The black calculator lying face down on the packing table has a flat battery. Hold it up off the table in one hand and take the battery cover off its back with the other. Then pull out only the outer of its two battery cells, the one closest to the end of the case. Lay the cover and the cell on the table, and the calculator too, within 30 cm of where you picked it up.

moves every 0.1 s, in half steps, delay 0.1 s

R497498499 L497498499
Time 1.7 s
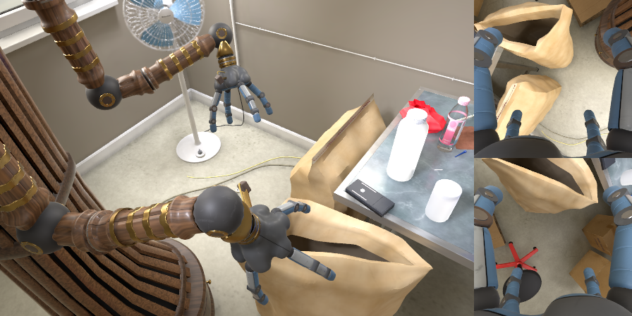C544 R507676351539589524577483438196t500390679i609500679m500609679r391500679e382644356 L485686488516583447413487453196t500610679i610500679m500390679r390500679e380643483

Li503500499r497500499
Li513500495r487500495
Li523500489r477500489
Li529500483r471500483
Li523500484r477500484
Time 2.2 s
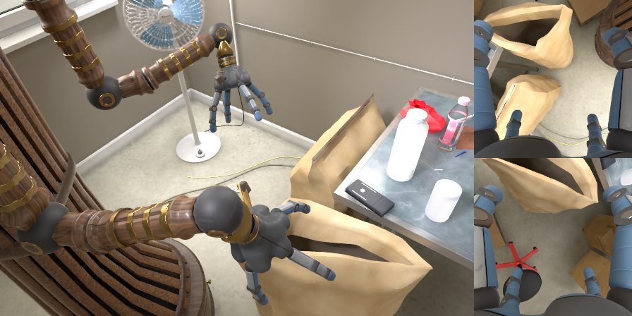C544 R507676351539589524577483438196t500390679i609500679m500609679r391500679e382644356 L485686488516583447413487453196t500610679i631500669m500390679r369500669e380643483

Li515500489r485500489
Li508500494r492500494
hold
Lt500499500m500501500
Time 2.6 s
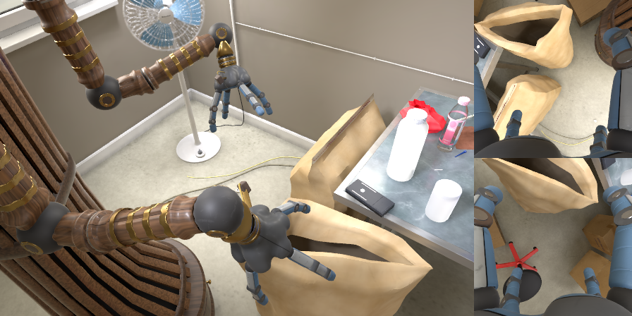C544 R507676351539589524577483438196t500390679i609500679m500609679r391500679e382644356 L485686488516583447413487453196t500610679i646500657m500390679r354500657e380643483

R498490501504500500500 L505496498t500494500m500506500
R499476503512498501500 L514490492t500489500m500512500
R501460502521496504500 L526480484501498497500t500489500m500512500
R500444504529494507500 L536472478t500491500m500511500
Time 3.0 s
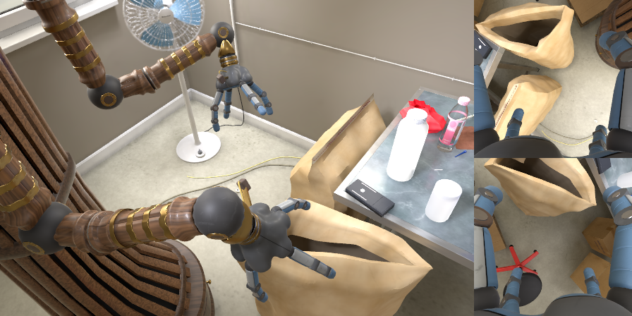C544 R507671352537587532577490438196t500390679i609500679m500609679r391500679e386643355 L488684487517583447413487452179t500599679i645500659m500401679r355500659e382643483

R500436504534492509500 L541468473t500494500m500511500
R500434504534492509500 L541468473502498499500t500495500m500511500
R500434504534492509500 L543470474t500495500m500511500
R500436504534492509500 L543470474501498497500t500493500m500511500
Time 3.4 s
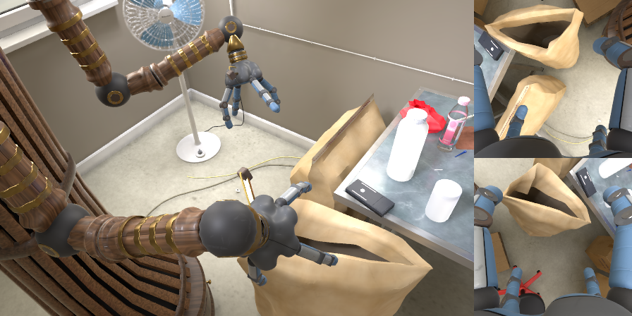C544 R507657354530579554581510442196t500390679i609500679m500609679r391500679e397642352 L498678481518584449414488451159t500592679i645500659m500414679r355500659e389642484

R500446504531492506500 L536474478t500492500m500511500
R499460503524494505500 L524482485499498498500t500492500m500512500
R497468503518496505500 L519484489t500492500m500512500
R498470505517498504500e519494483 L517486488t500492500m500512500
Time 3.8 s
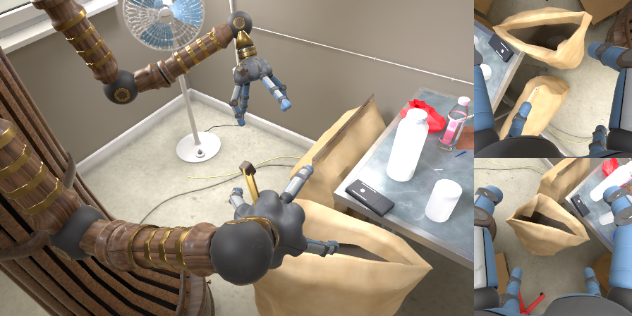C544 R507647355524568569582524448196t500390679i609500679m500609679r391500679e405640349 L505673477519584449414489450136t500582679i645500659m500427679r355500659e394641485

R500472504517496504500e512494473 L519486488501498497500t500492500m500512500
R499466503519496505500e513492464 L524482485t500492500m500512500
R499462503521496504500e513492464 L528480483t500492500m500512500
R500460504524496505500e514492468 L531480482501498497500t500490500m500505500
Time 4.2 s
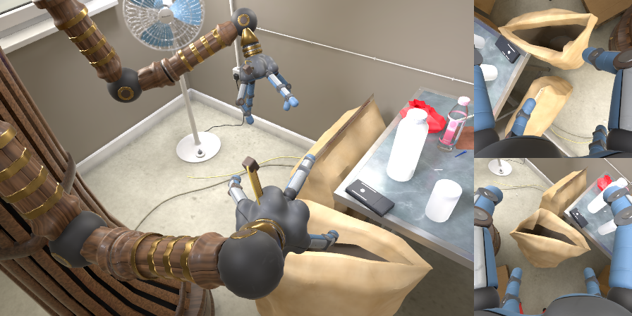C544 R507640356520559578583533454196t500390679i609500679m500609679r391500679e406639343 L511670474520584449415490449112t500572679i645500659m500441679r355500659e399640485

R501452506529494507500e519490468 L537478479t500489500m500505500
R499444507534492507500e522488471 L542476477501498497500t500488500
R499444507536492506500e521490478 L543476474t500488500
R500446509536494508500 L545474474501498497500t500494499i500500499m500510498r500500499
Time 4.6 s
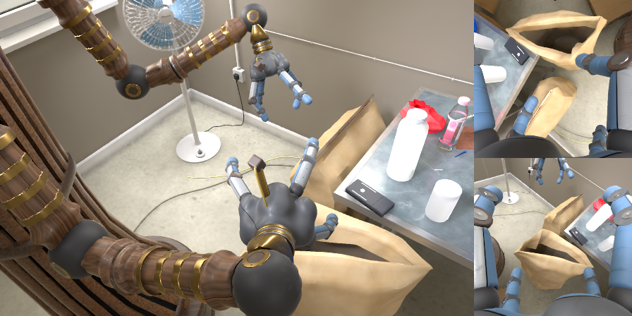C544 R507627358512537592582549470196t500390679i609500679m500609679r391500679e410637337 L521665468522584451415492448091t500557679i645500659m500446679r355500659e406637486

R500446509536494508500 L545474474501498497500t500498500i501500499m500501500r499500499
R498446510536492506500 L543476474501498497500t500498500i502500498r498500498
R499446512536492506500 L543478474501498497500i503500497r497500497
R499448512536494508500 L545478474500496496500i504500496r496500496
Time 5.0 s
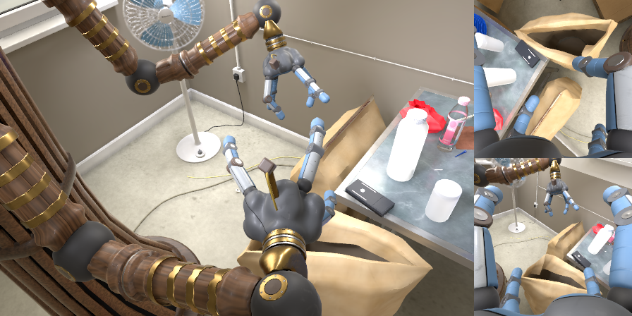C544 R507616360506515599580558486196t500390679i609500679m500609679r391500679e414635335 L530660463524584452416493447087t500554679i643500660m500447679r357500660e415634485

R498450510534494509500 L546478475i504500496r496500496
R499450512534494507500 L545478474501498497500r497500497
R499450512536494506500 L545478474501498497500
R499452512536492506500 L545480474501496497500
